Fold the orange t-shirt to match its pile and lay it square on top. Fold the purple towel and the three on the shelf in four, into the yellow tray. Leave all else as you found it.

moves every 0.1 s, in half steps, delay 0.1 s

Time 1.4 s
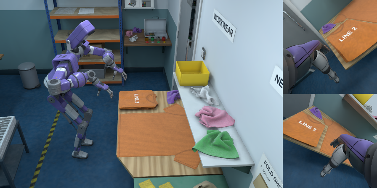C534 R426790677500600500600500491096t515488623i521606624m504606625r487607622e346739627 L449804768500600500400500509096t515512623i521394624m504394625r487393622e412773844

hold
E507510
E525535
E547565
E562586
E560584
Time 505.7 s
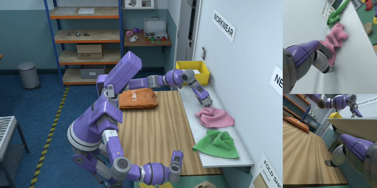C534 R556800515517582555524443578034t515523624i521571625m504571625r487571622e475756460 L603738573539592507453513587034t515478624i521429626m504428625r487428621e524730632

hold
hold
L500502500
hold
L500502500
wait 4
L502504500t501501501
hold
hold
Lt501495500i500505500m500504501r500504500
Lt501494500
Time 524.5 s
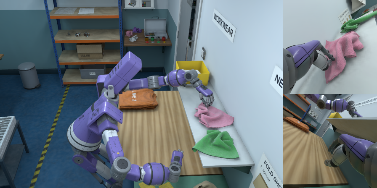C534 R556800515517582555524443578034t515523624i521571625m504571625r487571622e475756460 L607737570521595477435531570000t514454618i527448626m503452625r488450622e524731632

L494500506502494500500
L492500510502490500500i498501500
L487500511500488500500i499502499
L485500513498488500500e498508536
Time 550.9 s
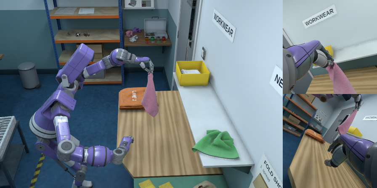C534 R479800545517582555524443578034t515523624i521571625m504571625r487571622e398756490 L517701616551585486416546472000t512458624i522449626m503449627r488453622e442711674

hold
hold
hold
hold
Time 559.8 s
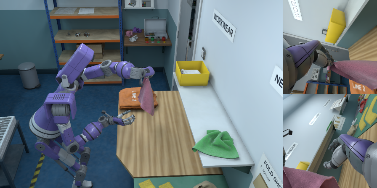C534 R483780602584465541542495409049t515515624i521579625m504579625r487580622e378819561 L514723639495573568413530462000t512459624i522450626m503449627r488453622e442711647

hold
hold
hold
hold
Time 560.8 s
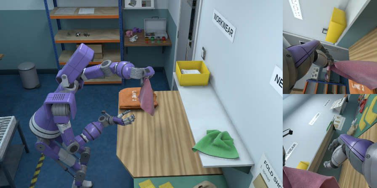C534 R483780603585465540541496409045t515517624i521576625m504577625r487578622e379819560 L514723639494574567414530459000t512459624i522450626m503449627r488453622e442711646

R498502504t501513498i500494499m500498500e512500493 L498500498496492494500
R498502504498502500500t500502500i500499500m500499500e512498493 L498500496494492492500
R498500504500502502500t500497500i500501500m500498500e512498495 L498500494494490490500
R498500506500504502500t499493501e512498497 L498502496492490490500
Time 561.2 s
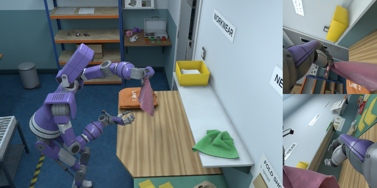C534 R482781603585466539540494408032t516526623i521571625m504575625r487575622e382818559 L514724638495576564418533454000t512459624i522450626m503449627r488453622e442711645

R496500506498504500500e512498497 L498502496492490490500
R496500506498504500500e512498497 L498500498493488488500
R496500506498504502500e512498499 L498502496493488488500
R498500506498504502500e512498501 L498502494493488488500
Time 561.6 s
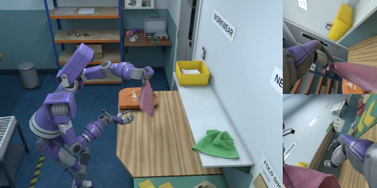C534 R482781604587466537537494407040t515519624i521574625m504574625r487575622e384818558 L514724637496580560425537446000t512458624i522450626m503449627r488453622e441712643

R498500506498504500500e508500504 L498502496493486488500
R496500508498506500500e504500510 L496502496491486486500
R496500508498506502500 L496502496491486486500
R496500508498504502500 L496500496491486486500
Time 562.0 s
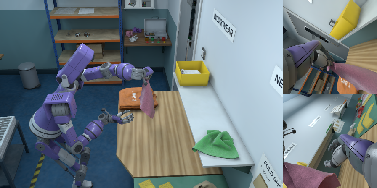C534 R481781606588468534534493406040t515519624i521574625m504574625r487575622e386818559 L513725636499584554434540437000t512458624i521450626m503449627r488453622e441712641

R496502508498504502500 L498502494491484486500e491496480
R496500506498506500500 L498502494491484486500
R496500508498506500500 L496500494491484484500
R496500508498506502500 L496502494489486483500e496494492
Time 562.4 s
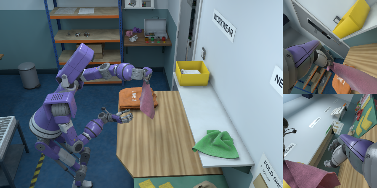C534 R480781607590469531530492405040t515519624i521574625m504574625r487575622e385818562 L513725635502587549446542427000t512458624i521450626m503449627r488453622e440712638

R496502508498506502500 L496502494489486483500
R496502508498504502500 L496502494491484484500e491494486
R496500508498504502500 L496504494489484485500
R496500508498506500500 L496500494489484485500
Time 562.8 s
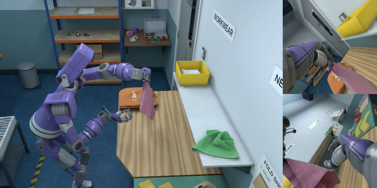C534 R479781609591470528527491404040t515519624i521574625m504574625r487575622e385818565 L512726633508590542459542419000t511458624i521450625m503449627r488453622e439711635

R496500508498506500500 L496502496489484485500
R498500508498506502500 L496504494491484484500e492496490
R498500508498506502500 L496502494491484484500
R496502508 L496500494491486484500
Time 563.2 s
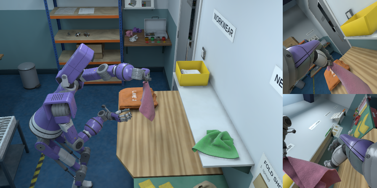C534 R479781610593472525523489403040t515519624i521574625m504574625r487575622e385818568 L512727632513592536473539412000t511458624i521450625m503448627r488453622e438711633

R496502508498504500500 L496504494491486486500
R498502508498504502500 L496502496491486488500
R498500508498506502500e506498508 L496502496491486488500
R496500506e512498503 L496502496493486488500
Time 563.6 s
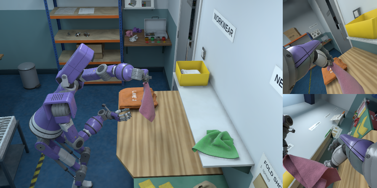C534 R478782611593472523520488403040t515519624i521574625m504574625r487575622e385818570 L511727630519593532485535408000t511458624i521450625m503448627r488453622e437711631

R496500506498504500500e514498499 L496502496493488488500
R498502504498504502500e514498499 L496502494493488488500
R498500506498504502500 L496500498493488488500
R498500506498504502500 L498504496492490490500
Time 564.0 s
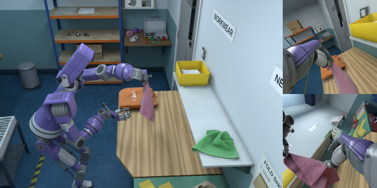C534 R477782612594473520517487402040t515519624i521574625m504574625r487575622e387817571 L511728629525593529496531405000t511458624i521451625m503448627r488453622e436711630

R498500506498504500500e506498504 L498502498492492492500
R498500504e512498499 L498502496494492492500
R498500504500502500500e516498495 L498500498494490492500
R498500504500502502500e514498497 L498502496494492492500
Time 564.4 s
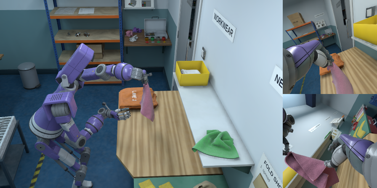C534 R477782614595474517514486402040t515519624i521574625m504574625r487575622e389817571 L511728629530592526506525403000t511458624i521451625m503448627r488453622e436710630

R498500502498502502500 L498502498496494494500
R498500502498502500500 L498500500496494496500
hold
R500500500
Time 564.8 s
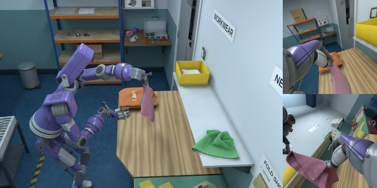C534 R476782614595475516513485402040t515519624i521574625m504574625r487575622e391817571 L510728628533591524512521403000t510458624i521451625m503448627r488453622e436710629

L500500500500500498500
hold
hold
hold
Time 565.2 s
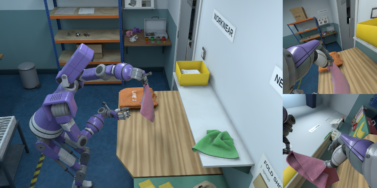C534 R476782614595475516513485402040t515519624i521574625m504574625r487575622e391817571 L510728628534591524513521403000t510458624i521451625m503448627r488453622e436710630

R500500500
hold
hold
hold
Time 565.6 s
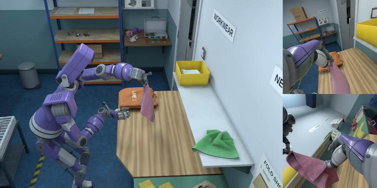C534 R476782614595475516513485402040t515519624i521574625m504574625r487575622e391817571 L510728628534591524513521403000t510458624i521451625m503448627r488453622e436710630

hold
hold
hold
hold
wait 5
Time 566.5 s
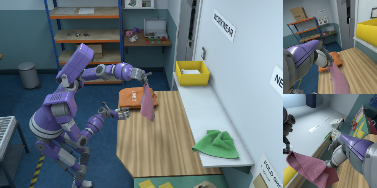C534 R476782614595475516513485402040t515519624i521574625m504574625r487575622e391817571 L510728628534591524513521403000t510458624i521451625m503448627r488453622e436710629

hold
hold
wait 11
L502500500504502500500
L504500498506504500500
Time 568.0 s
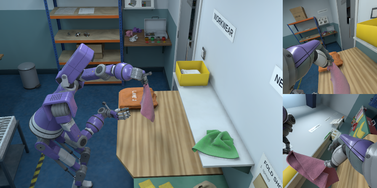C534 R476782614595475516513485402040t515519624i521574625m504574625r487575622e391817571 L510728628534591524513521403000t510458624i521451625m503448627r488453622e436710630

L504500498508506500500
L506500498508508500500
L506500498508508500500
L508500496508508500500
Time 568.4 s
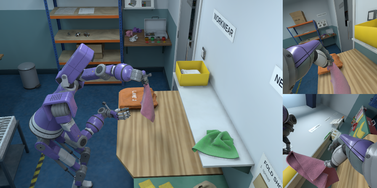C534 R476782614595475516513485402040t515519624i521574625m504574625r487575622e391817571 L511728628534590527510525404000t510458624i521451625m503448627r488453622e436710630

L508498496510508500500
L510498496512510501500
L510500496514512503500
L510500496514512503500
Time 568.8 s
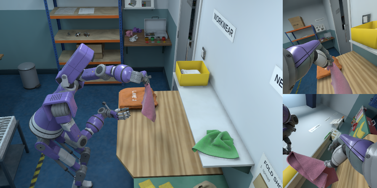C534 R476782614595475516513485402040t515519624i521574625m504574625r487575622e391817571 L513728627536588532503533406000t511458624i521451625m503448627r488453622e436710630

L510500496514512501500e508504510
L510498496514512501500e507504512
L512500499514512501500e507506514
L512500499516514501500e509502514
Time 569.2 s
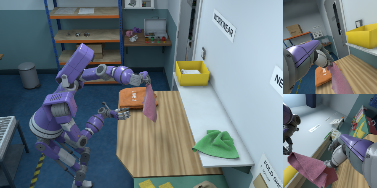C534 R476782614595475516513485402040t515519624i521574625m504574625r487575622e391817571 L515728627538585537494542410000t511458624i521451625m503448627r488453622e437711631

L512500497518514501500e507506516
L512498497518516501500e509504514
L514500497516516501500e511506517
L514500497516514501500e509510516
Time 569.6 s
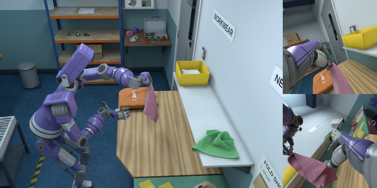C534 R476782614595475516513485402040t515519624i521574625m504574625r487575622e391817571 L518727626541580544485553417000t511458624i521451625m503448627r488453622e439712634

L512500497518516501500e511506517
L514502495518516501500e509510520
L512500497518516501500e511508519
L512500497518514501500e509510518
